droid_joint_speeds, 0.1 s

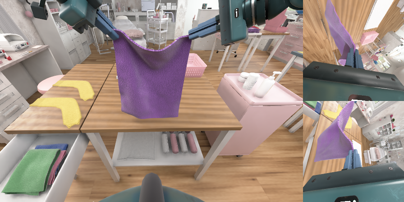R joints 97 56 -65 107 102 -55 109, 507 -122 1204, 53 72 -45, 49 18 85, 3. L joints 151 40 -126 101 -51 49 131, 499 108 1207, 51 -46 -73, 82 1 57, 3. Torso joints 343. Base. Head 0 40. Camera 114 0 1280, 77 0 -64, 0 -100 0

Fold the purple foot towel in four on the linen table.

[0.03, -0.09, 0.00, -0.32, 0.45, -0.26, 0.23, 1.00, 0.00, 0.00, 0.00, 0.00, 0.00, -0.01, 0.00, 1.00, 0.002, 0.000, 0.000, 0.00, 0.00, 0.00]
